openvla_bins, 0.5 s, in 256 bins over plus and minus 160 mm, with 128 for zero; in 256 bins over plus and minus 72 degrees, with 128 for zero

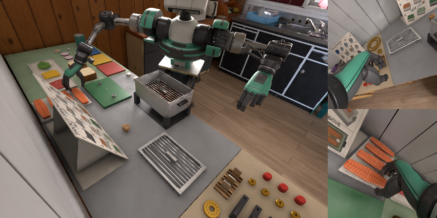R -502 -127 993, -5 77 63, -75 39 -53, 54, tips 15 13 124, 21 81 125, 4 82 125, -13 82 121, -28 84 109. L 310 -16 677, -7 75 66, 61 -49 62, 24, tips 15 -28 125, 23 -67 125, 6 -67 125, -10 -40 66, -21 -40 59. Base. Camera 638, 7 -76 -65

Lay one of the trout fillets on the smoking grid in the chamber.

124 137 135 128 129 126 143 128 128 128 128 128 128 128 128 128 128 128 128 128 128 128 128 128 128 128 128 128 62 128 128 128 128 128 128 128 128 128 128 128 128 128 128 128 128 128 128
